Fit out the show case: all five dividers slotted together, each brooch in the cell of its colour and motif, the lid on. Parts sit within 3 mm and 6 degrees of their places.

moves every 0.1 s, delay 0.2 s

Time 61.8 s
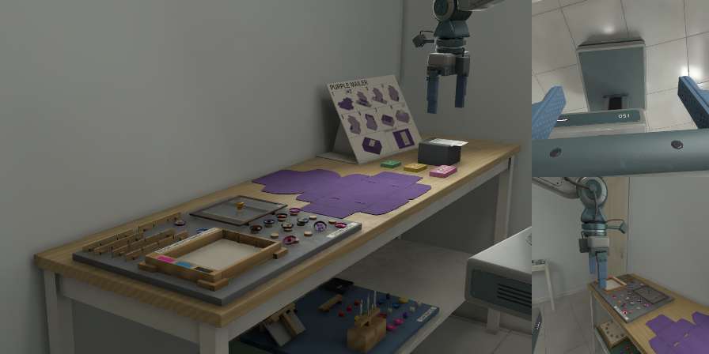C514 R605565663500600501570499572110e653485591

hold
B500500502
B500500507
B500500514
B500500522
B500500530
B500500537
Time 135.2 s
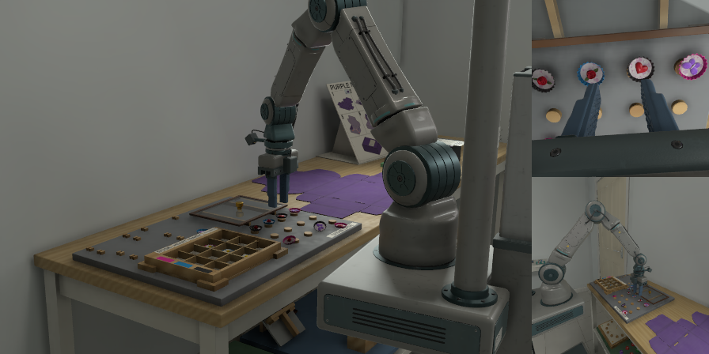C514 R509626677500600500557500582039e537505619

R502499503
R500500500
hold
R500502500
R500509500
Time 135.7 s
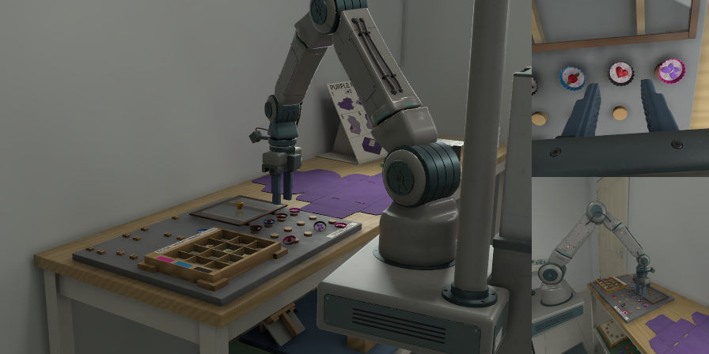C514 R511626680500600500557500582039e538506622

R499517501500500500497
R499520502
R500518501
R500513500
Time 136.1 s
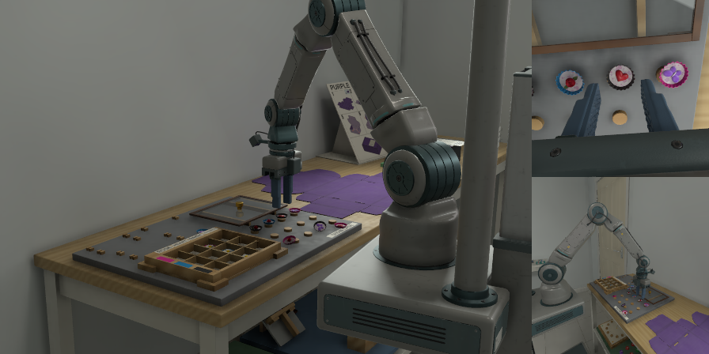C514 R511630681500600500557500582036e537508624

R500509499
hold
R500501500
hold
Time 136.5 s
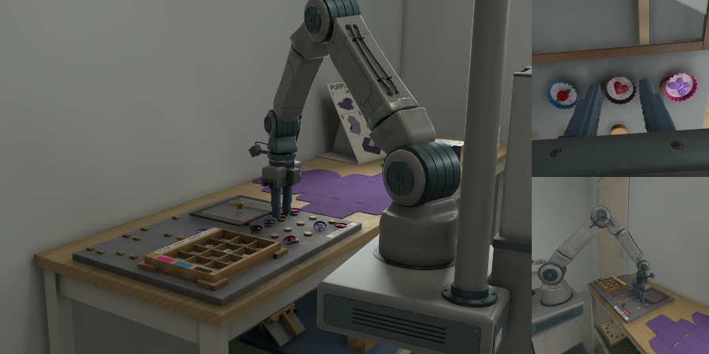C514 R511636681500600500557500582036e535511626

R500500500501500500497
R500500500501500500496
hold
R500500500500500500497
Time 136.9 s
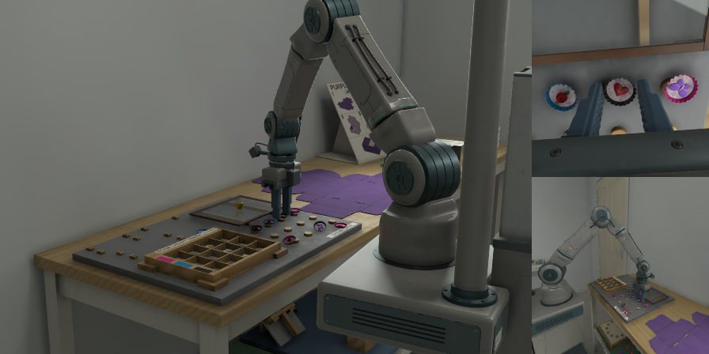C514 R511636681500600501557499582032e535511626

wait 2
R500494500
R500484500
R499477496500500500496
R496478488500500500509
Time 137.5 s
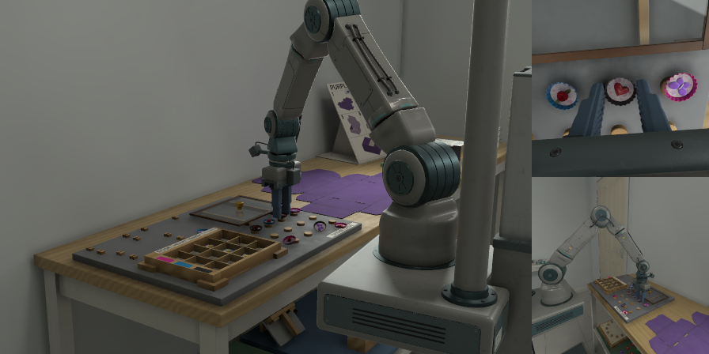C514 R511635681500600501557499582031e535510626

R492485476
R489493465
R486499455
R483500448499499500500
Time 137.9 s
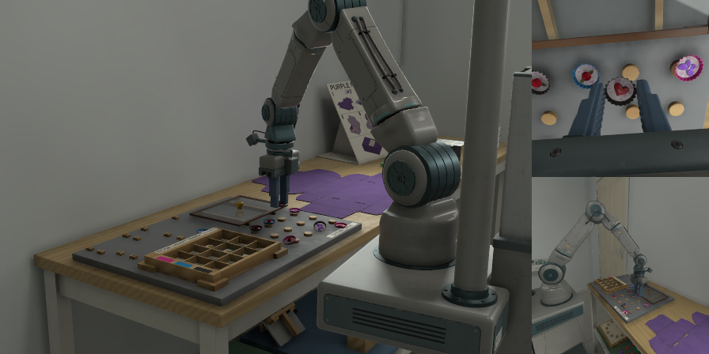C514 R509627674500600501557499582031e537505620

R481500444
R481500443
R482500443
R482500443
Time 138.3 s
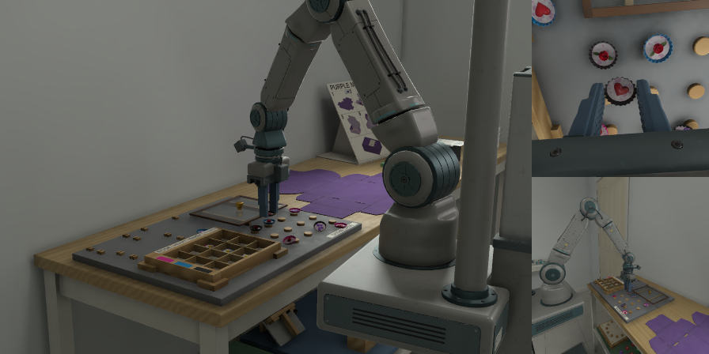C514 R502627653500600501556499583031e536500609

R482500443
R481500443
R481500444e494496470
R481500444
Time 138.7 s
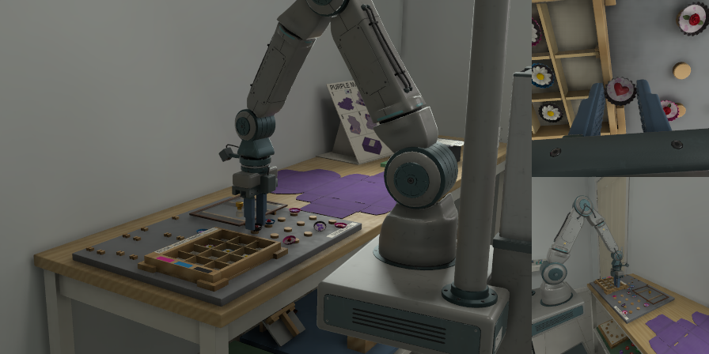C514 R494627629500600501556499583031e534496597

R482500447
R485500452
R488503461
R491507473
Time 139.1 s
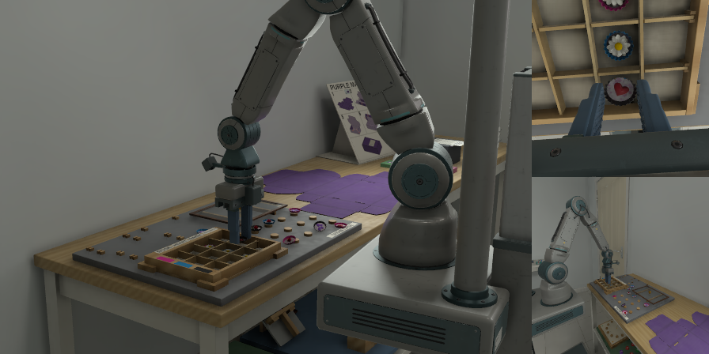C514 R487627607500600501556499583031e532495585

R494508484
hold
hold
hold
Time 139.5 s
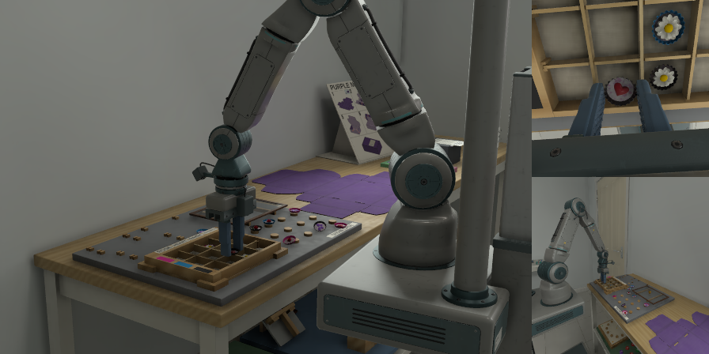C514 R483629597500600500556500583031e530496580

hold
R500504500
R500507500
R500508500
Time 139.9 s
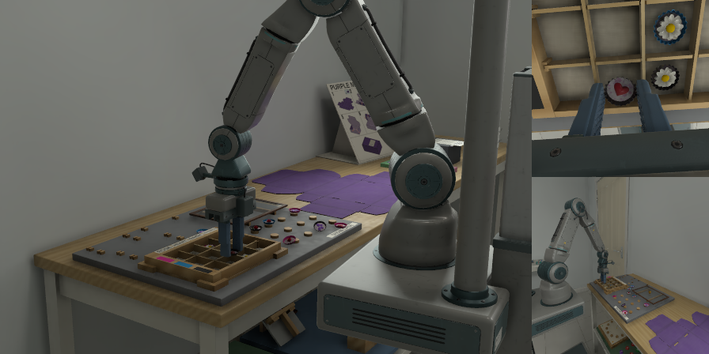C514 R483629597500600500556500583031e529496580

R499505500500501500510
R500503500500501500503
R500501500500500500497
hold
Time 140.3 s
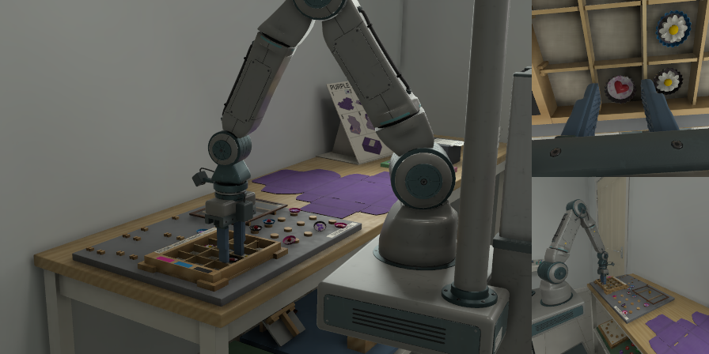C514 R483632597500600500557500582041e527497580

hold
R500500500500500500497
hold
hold
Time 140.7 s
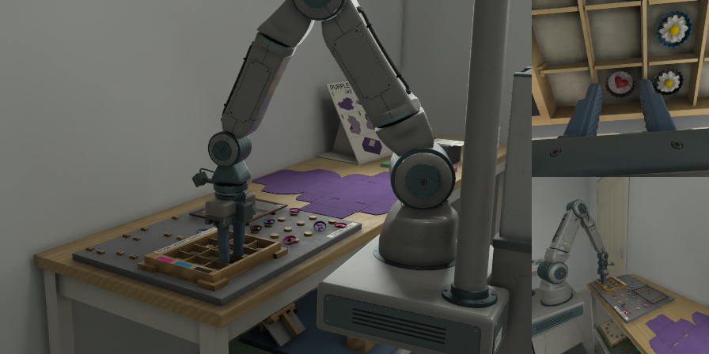C514 R483632597500600500557500582036e527498581

R500493500
R501487501500500500506
R506486506
R513491514
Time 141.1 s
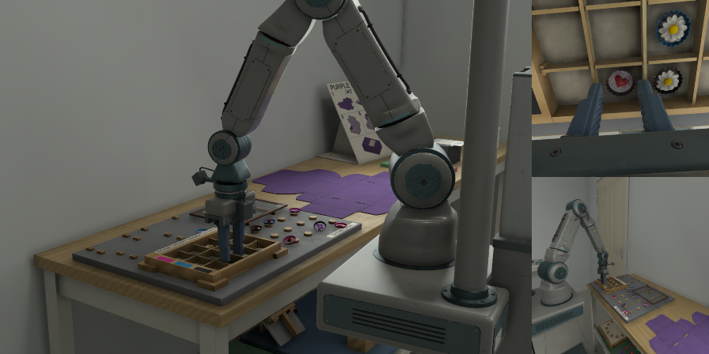C514 R483630597500600500557500582037e527497580

R522496525
R531498534
R538499541
R542500545
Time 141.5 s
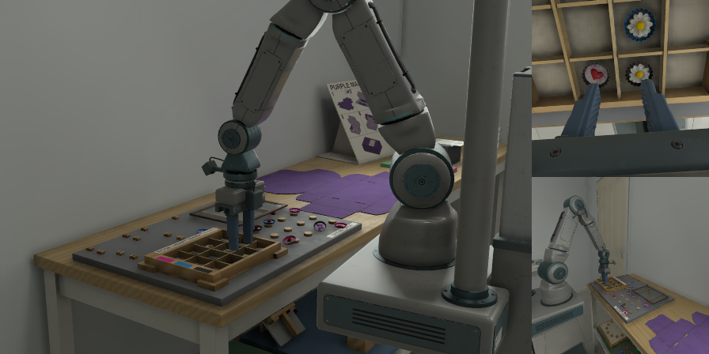C514 R490627604500600500557500582039e533494582

R543500547500500500500
R543500548
R543500547
R543500547
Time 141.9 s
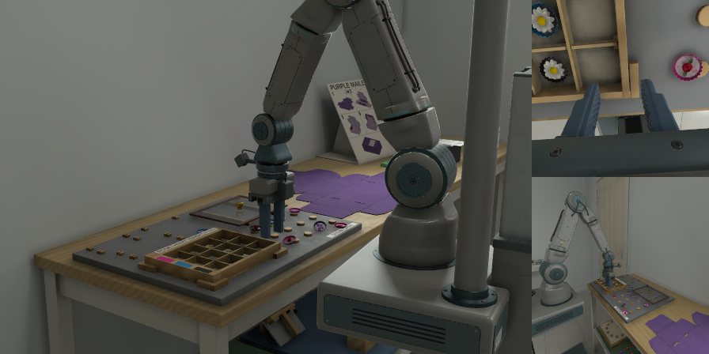C514 R506627623500600500557500582039e540493591

R542500547
R542500548
R543500548
R542500547
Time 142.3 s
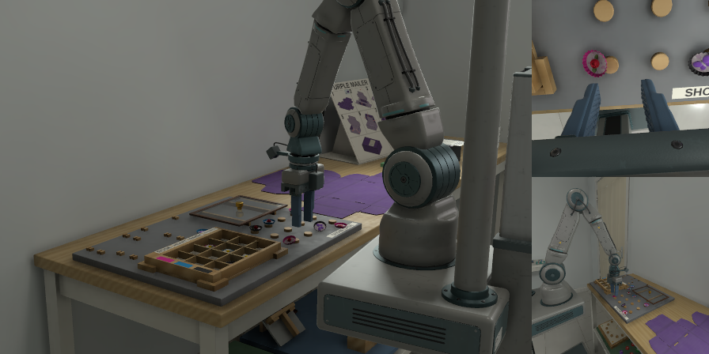C514 R524627642500600500557500582039e547493600

R539500542
R533500537
R525502527
R516504519
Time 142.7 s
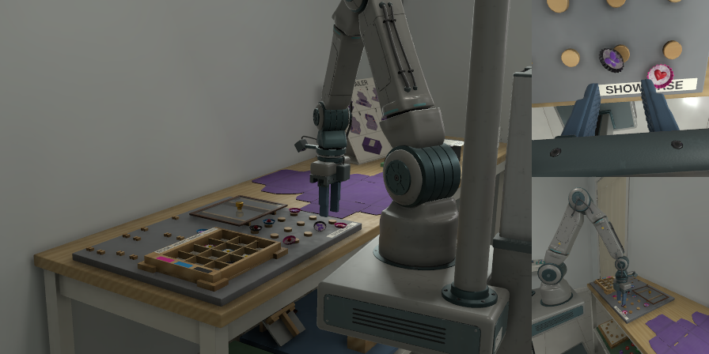C514 R541627660500600500557500582039e552495610

R508503509
hold
hold
R499500500
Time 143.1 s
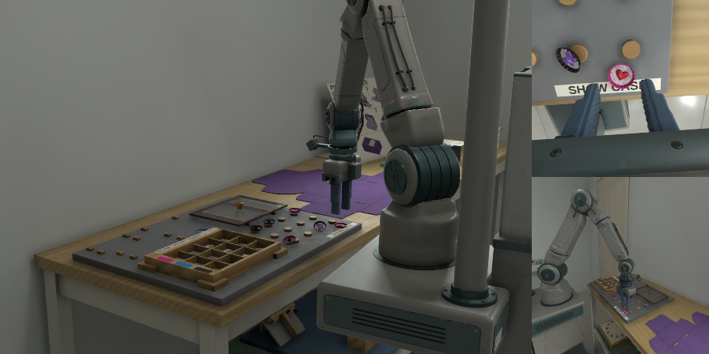C514 R547628667500600500557500582039e555497616

hold
hold
R501509500
R501517501500500500497
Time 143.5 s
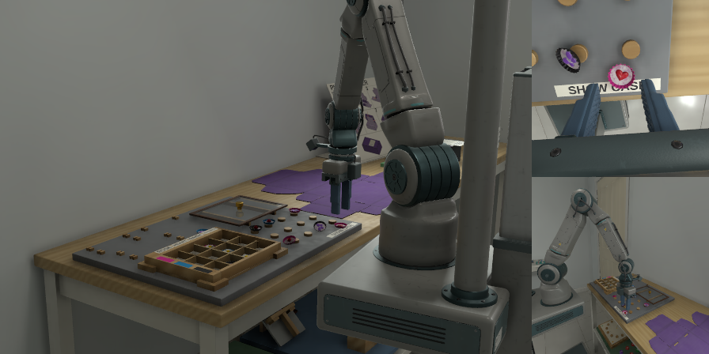C514 R547628667500600500557500582039e555497616

R501521501500500500496
R500518501
R500513499
R500509499
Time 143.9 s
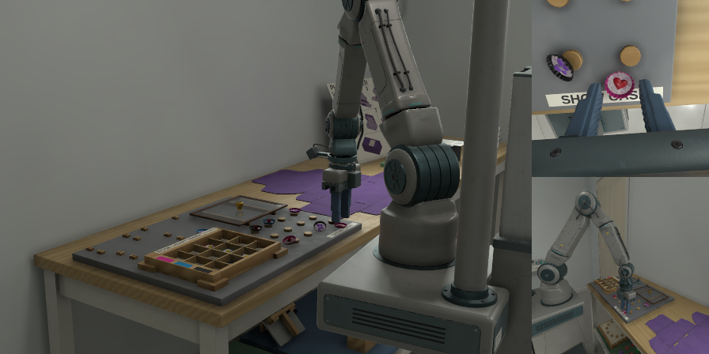C514 R547635668500600500557500582035e554500620

R500504500
hold
hold
R500500500500500500497
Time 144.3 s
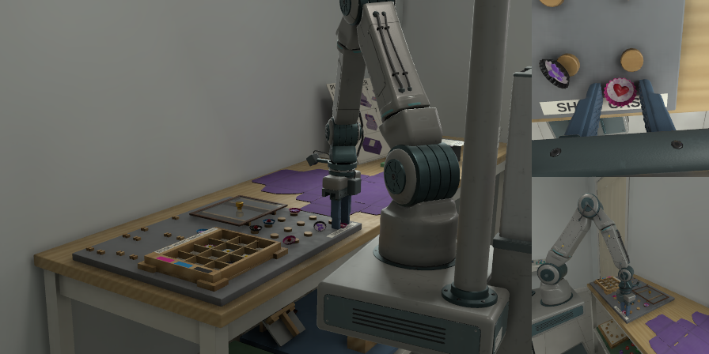C514 R547638667500600500557500582035e553502624

R500500500500500500496
hold
R500500500500500500497
hold
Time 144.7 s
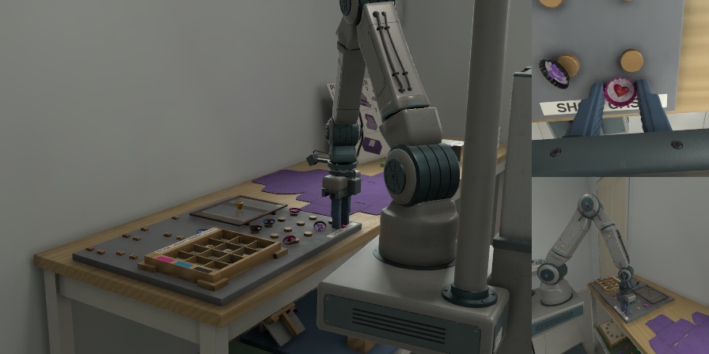C514 R547638667500600500557500582031e553502624

hold
R500498500500500500496
R500489499500500500509
R499480499
R493476495
R485480490
R474486482
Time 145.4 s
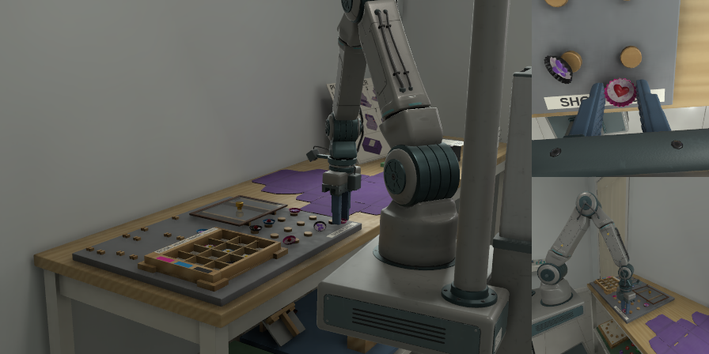C514 R547634667500600500557500582030e554500620

R465491476
R457495471
R452498468
R450500467
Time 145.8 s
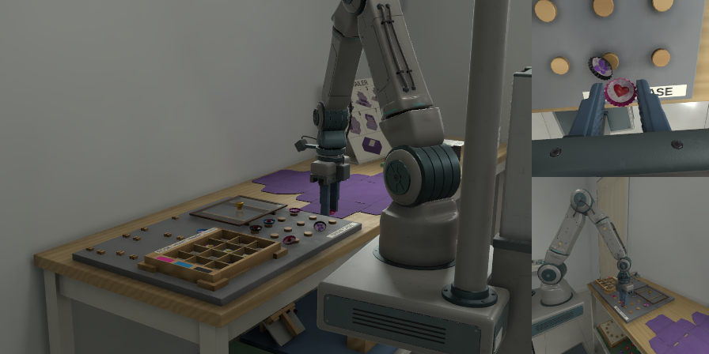C514 R537627661500600501557499582031e551496611

R450500467500501500500
R450500467
R450500467
R450500467
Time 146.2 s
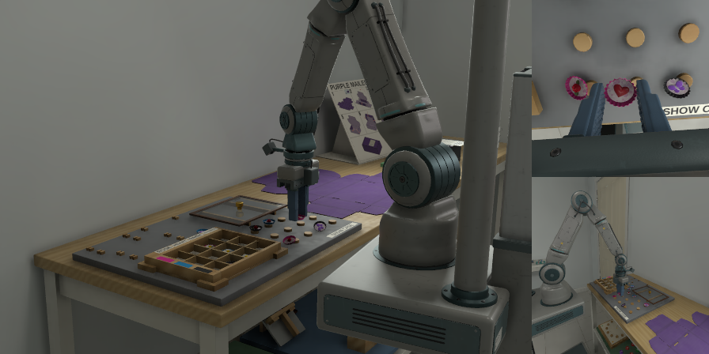C514 R517627647501600501557499582031e543495604

R450500467
R450500467
R450500467e476507482
R450500467499501501500e475509482
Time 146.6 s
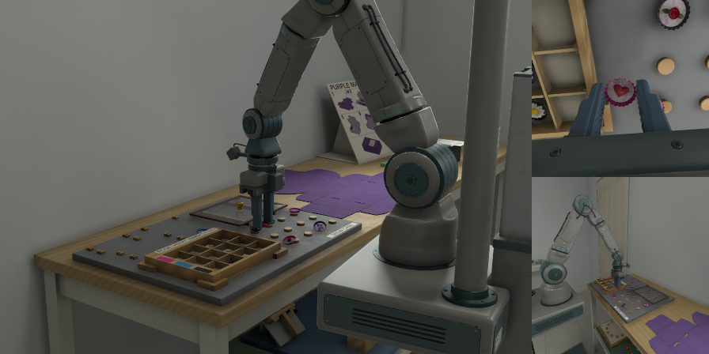C514 R497627634501600501558499582031e535496597

R451500467
R455500470
R461500474500500500500
R471504481
